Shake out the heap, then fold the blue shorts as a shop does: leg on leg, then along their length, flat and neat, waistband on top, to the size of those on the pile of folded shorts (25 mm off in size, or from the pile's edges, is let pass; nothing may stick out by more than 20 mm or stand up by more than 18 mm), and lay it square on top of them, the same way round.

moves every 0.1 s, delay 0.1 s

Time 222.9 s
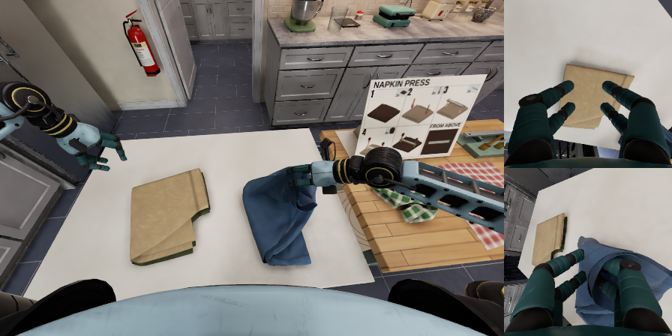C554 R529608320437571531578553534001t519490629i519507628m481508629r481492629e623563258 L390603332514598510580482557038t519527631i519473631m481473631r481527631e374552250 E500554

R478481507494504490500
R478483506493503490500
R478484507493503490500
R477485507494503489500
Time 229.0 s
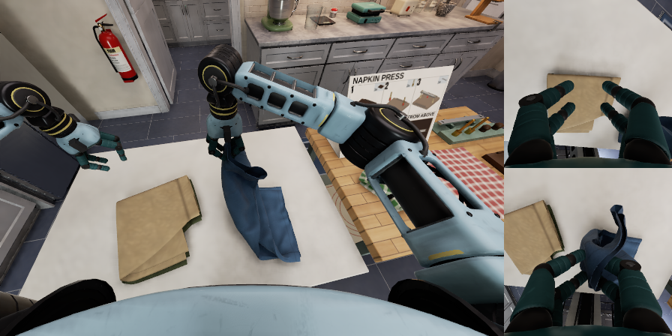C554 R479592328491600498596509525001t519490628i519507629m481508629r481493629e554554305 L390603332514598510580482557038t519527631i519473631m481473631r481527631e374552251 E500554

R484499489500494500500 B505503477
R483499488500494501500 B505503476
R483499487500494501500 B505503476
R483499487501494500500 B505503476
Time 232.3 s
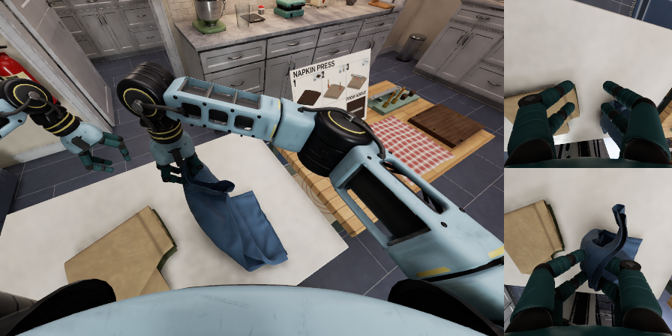C554 R455592310492600496585509552001t519490628i519507629m481508629r481493629e534552300 L395603330526597502575479562040t519529631i519472631m481472631r481528631e375553253 E500554

L516499494491496489500t500501500i500499500m500499500r500501500
L516499494491496489500
L515499495491497489500i500499500m500499500r500501500
L515500495491497489500
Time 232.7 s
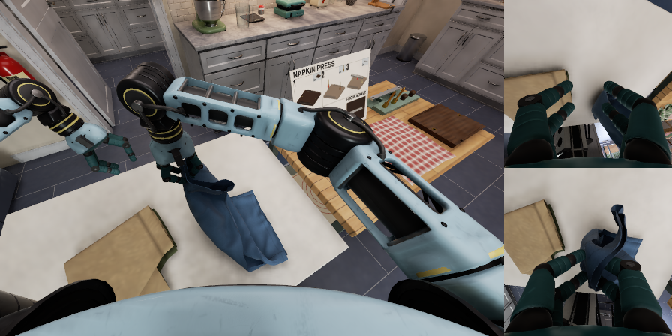C554 R455592310492600496585509552001t519490628i519507629m481508629r481493629e534552300 L401603328539592493569476568042t519529631i519471631m481471631r481529631e376554256 E500554

L516500494490496489500t500501500i500499500m500499500r500501500
L516500494490496489500
L516500494491496489500i500499500m500499500r500501500
L516500495491496489500
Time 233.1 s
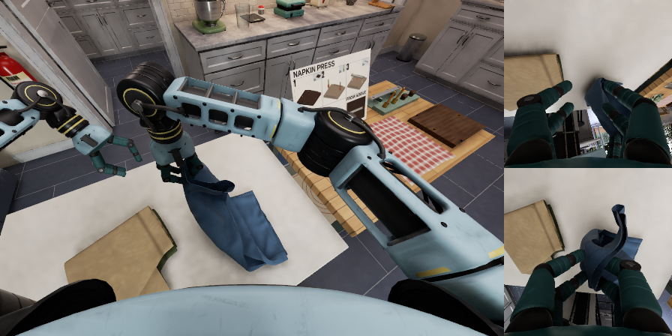C554 R455592310492600496585509552001t519490628i519507629m481508629r481493629e534552300 L406603327552584484563476574043t519530631i519470631m481470631r481530631e377555258 E500554

L516501494491496489500t500501500i500499500m500499500r500501500
L515500494491496489500
L516500494491497489500i500499500m500499500r500501500
L516500494491497489500m500499500
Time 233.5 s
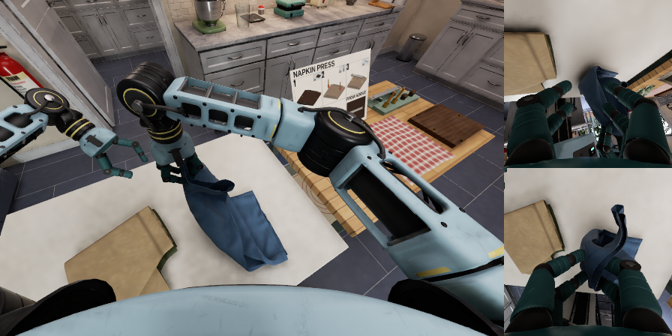C554 R455592310492600496585509552001t519490628i519507629m481508629r481493629e534552300 L412604325563575478556476580045t519531631i519470631m481470631r481530631e378557260 E500554

L516500494491496489500t500501500i500499500m500499500r500501500
L516501494491496489500m500499500r500501500
L515501494491496489500t500501500i500499500m500499500r500501500
L516501494491496489500m500499500r500501500
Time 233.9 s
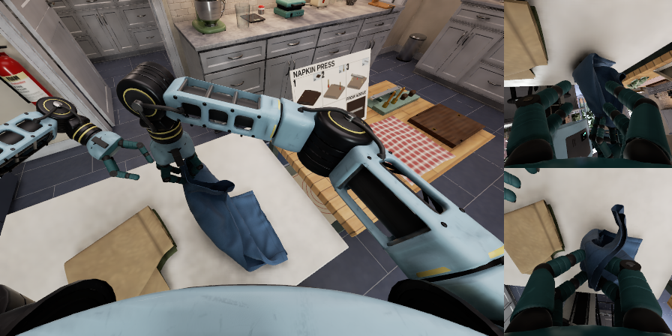C554 R455592310492600496585509552001t519490628i519507629m481508629r481493629e534552300 L417604323573563474549478584046t519532631i519469631m481469631r481531631e378559261 E500554

L516500494491496489500t500501500i500499500m500499500r500501500
L516500494491496489500m500499500r500501500
L516501494491496488500i500499500m500499500r500501500
L516501494491496489500i500499500m500499500r500501500
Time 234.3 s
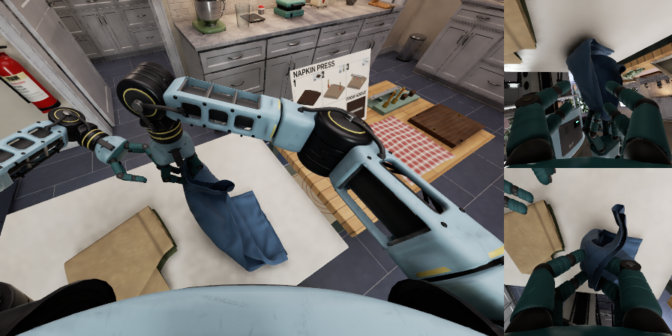C554 R455592310492600496585509552001t519490628i519507629m481508629r481493629e534552300 L423604321582549471542481589048t519532631i519468631m481468631r481532631e379561262 E500554

L516501494491496489500t500501500m500499500r500501500
L516501493491497489500i500499500r500501500
L516500493491497489500i500498500m500499500r500501500
L516500493491496489500r500501500
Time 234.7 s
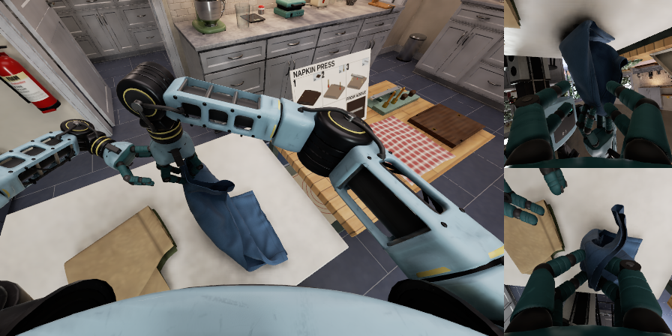C554 R455592310492600496585509552001t519490628i519507629m481508629r481493629e534552300 L428604320589534470536486592049t519533631i519468631m481467631r481533631e379564262 E500554

L516500494490496489500t500501500m500499500r500501500
L516501494490496489500m500499500r500501500
L516501494491496489500m500498500r500501500
L516501494491496489500m500499500
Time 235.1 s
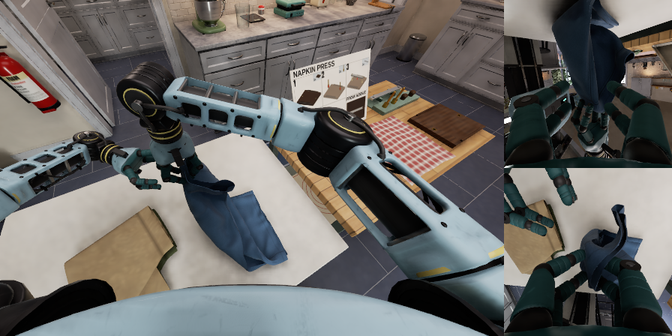C554 R455592310492600496585509552001t519490628i519507629m481508629r481493629e534552300 L434604318594518472530493595051t519534631i519466631m481467631r481533631e380567262 E500554

L516501493491496489500
L514501494492497490500
L511500495494497492500
L507500497
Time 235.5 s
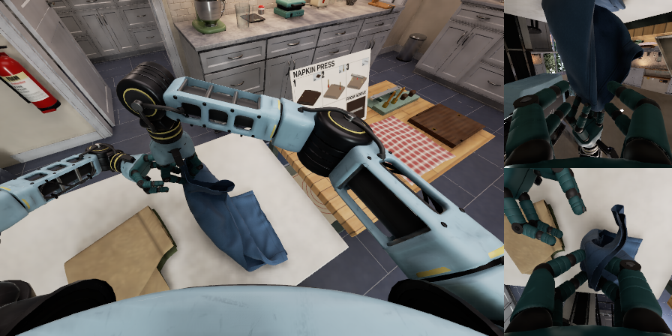C554 R455592310492600496585509552001t519490628i519507629m481508629r481493629e533552300 L439604316597503475525499597051t519534631i519466631m481466631r481534631e380569261 E500554

hold
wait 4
L502499499
hold
hold
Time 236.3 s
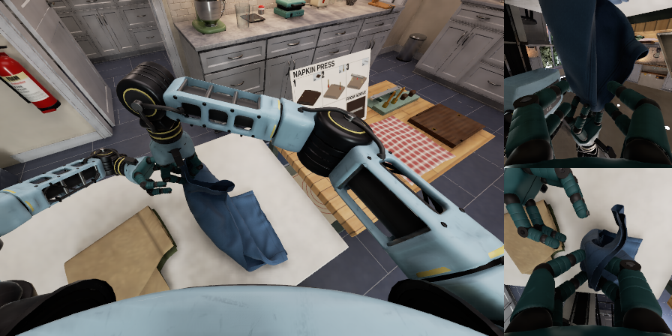C554 R455592310492600496585509552001t519490628i519507629m481508629r481493629e533552300 L440604316597500476524500597051t519534631i519466631m481466631r481534631e380570261 E500554

hold
L505499498
L508499497
L512498496
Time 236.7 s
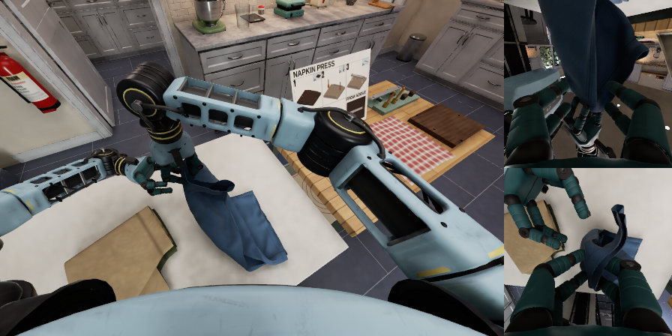C554 R455592310492600496585509552001t519490628i519507629m481508629r481493629e533552300 L441604316597500476524500597051t519534631i519466631m481466631r481534631e380570261 E500554

L515498496
L517498496e500498502
L518499496
L518499496
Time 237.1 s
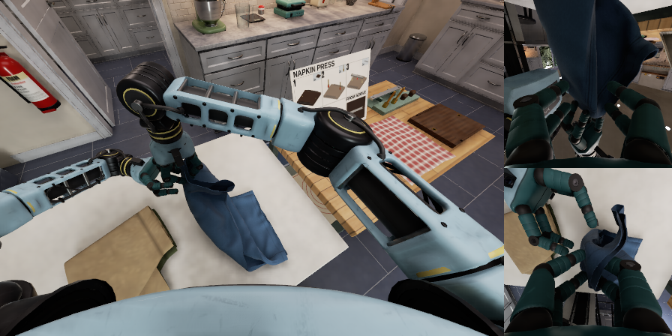C554 R455591310492600495585509552001t519490628i519507629m481508629r481493629e533552300 L446604315597500476524500597051t519534631i519466631m481466631r481534631e380569261 E500554

L517499496500500500500
L517499496
L517499496
L515499496
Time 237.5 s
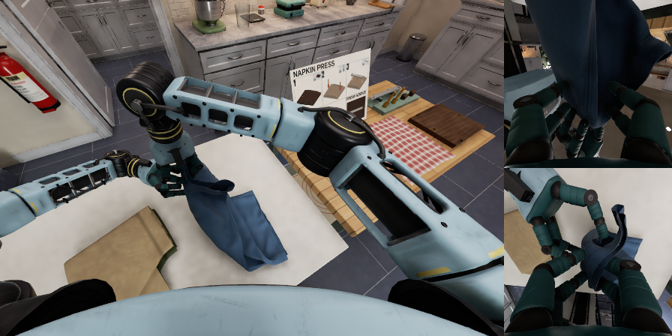C554 R455591310492600495585509552001t519490628i519507629m481508629r481493629e533552300 L452604314597500476524500597051t519534631i519466631m481466631r481534631e381569261 E500554

L512499497
L508499498
hold
hold
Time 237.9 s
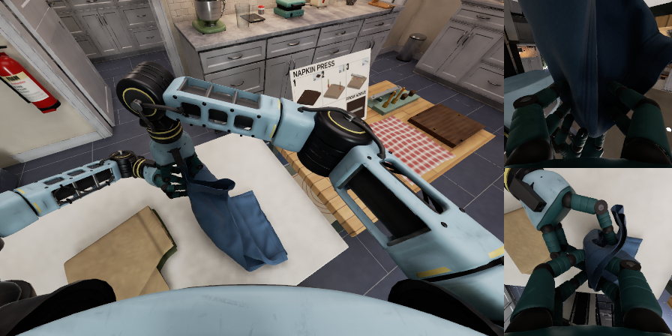C554 R455591310492600495585509552001t519490628i519507629m481508629r481493629e533552300 L455604314597500476524500597051t519534631i519466631m481466631r481534631e381570261 E500554

hold
hold
hold
hold
hold
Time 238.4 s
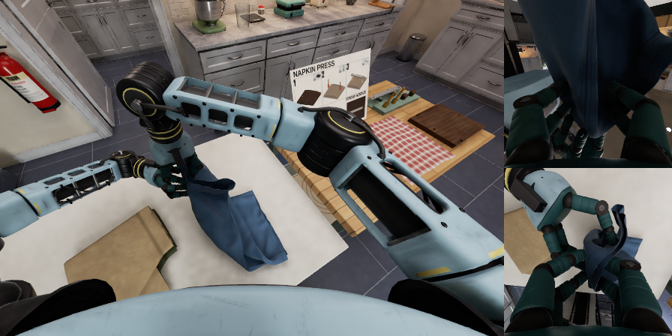C554 R455591310492600495585509552001t519490628i519507629m481508629r481493629e533552300 L455604314597500476524500597051t519534631i519466631m481466631r481534631e381570261 E500554

Lt500499500i500501500m500501500r500499500
Lt500495500i500505500m500505500r500495500
hold
Lt500499500i500501500m500501500r500499500
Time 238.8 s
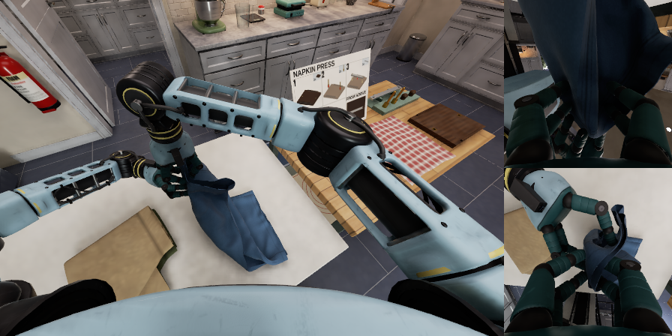C554 R455591310492600496585509552001t519490628i519507629m481508629r481493629e533552300 L455604314597500476524500597045t519530631i519469631m481469631r481531631e381570261 E500554

Lt500494499i500509498m500510498r500491498
Lt500499500i500501500m500502500r500498500
Lt500494499i500510498m500510498r500490498
Lt500496501i500503501m500503501r500497501
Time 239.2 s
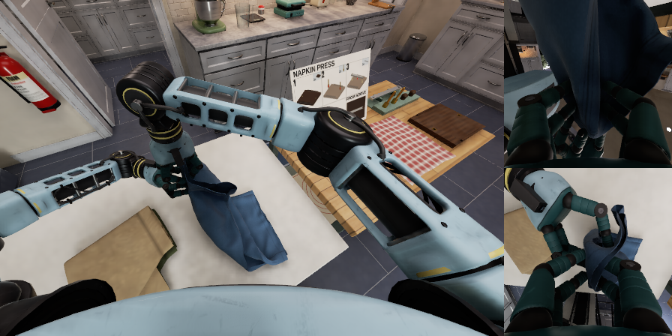C554 R455591310492600496585509552001t519490628i519507629m481508629r481493629e533552300 L455604314597500476524500597037t519527630i519473630m481474630r481526630e381570261 E500554

Li500503501m500503501r500497501
Lt500499500i500502500m500502500r500499500
Lt500490497i500516496m500516496r500485496
Lt500499500i500501500m500501500r500499500
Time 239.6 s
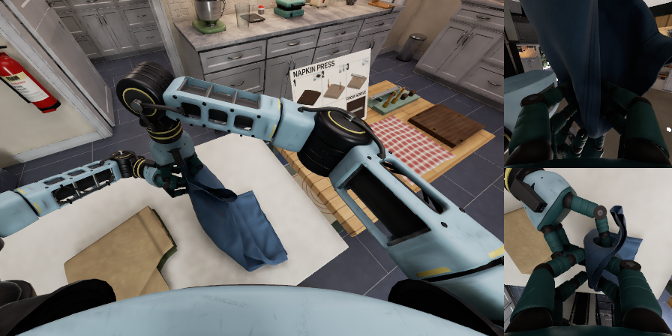C554 R455591310492600496585509552001t519490628i519507629m481508629r481493629e533552300 L455604314597500476524500597025t519521630i519479630m481480630r481520630e381570261 E500554

Lt500495499i500507498m500507498r500493498
Lt500499502i500501502m500501502r500499502
Lt500497501i500502502r500499502
Lt500497501i500502502r500500502
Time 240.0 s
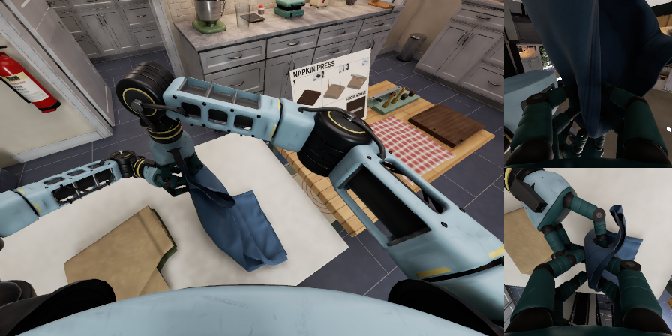C554 R455591310492600496585509552001t519490628i519507629m481508629r481493629e533552300 L455604314597500476524500597018t519517631i519483631m481483631r481515630e381570261 E500554

Lt500492497i500511496m500511496r500489496
Lt500484493i500524488m500525488r500476488
Lt500484493i500524488m500525488r500476488
Lt500483491i500527483m500530482r500474484
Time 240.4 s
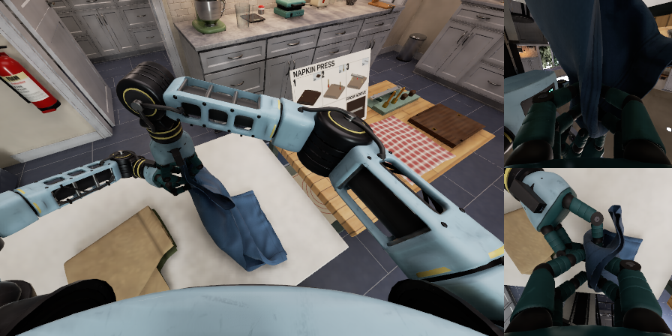C554 R455592310492600496585509552001t519490628i519507629m481508629r481493629e533552300 L455604313597500476524500597001t518509628i519492628m481490629r481507628e381570261 E500554

Lt500482490i500528482m500531480r500472482
Lt500481490i500529481m500532479r500472481
hold
Lr500472481
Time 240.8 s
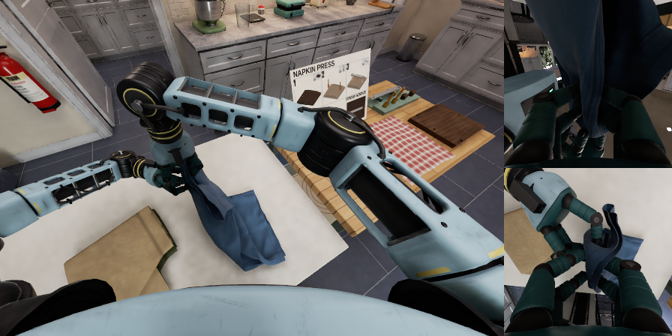C554 R455592310492600496585509552001t519490628i519507629m481508629r481493629e533552300 L455604313597500476524500597001t518509628i519492628m481490629r481507628e381570261 E500554

hold
hold
hold
hold
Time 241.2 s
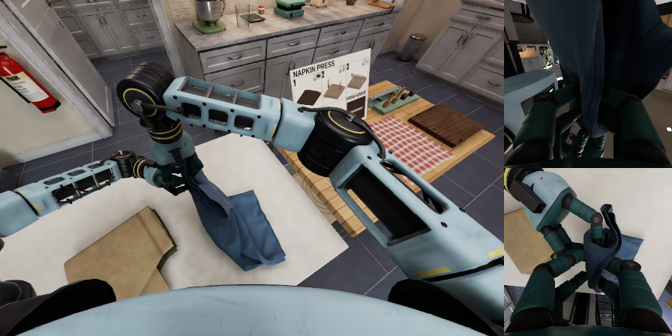C554 R455592310492600496585509552001t519490628i519507629m481508629r481493629e533552300 L455604313597500476524500597001t518509628i519492628m481490629r481507628e381570261 E500554

hold
hold
hold
hold
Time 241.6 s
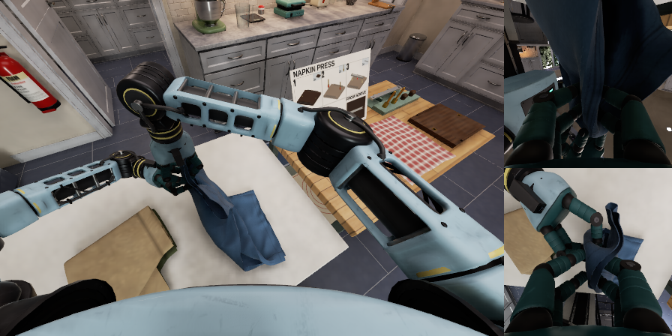C554 R455592310492600496585509552001t519490628i519507629m481508629r481493629e533552300 L455604313597500476524500597001t518509628i519492628m481490629r481507628e381570261 E500554

hold
hold
hold
hold
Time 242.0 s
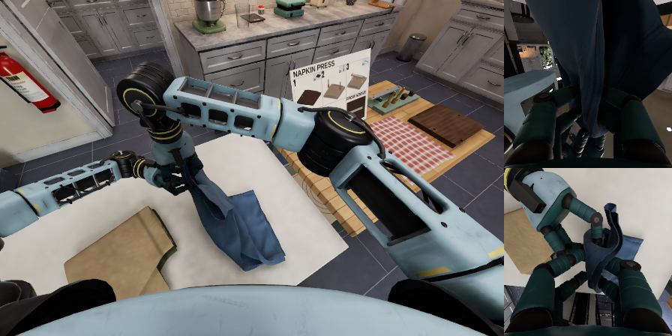C554 R455592310492600496585509552001t519490628i519507629m481508629r481493629e533552300 L455604313597500476524500597001t518509628i519492628m481490629r481507628e381570261 E500554

hold
hold
hold
hold
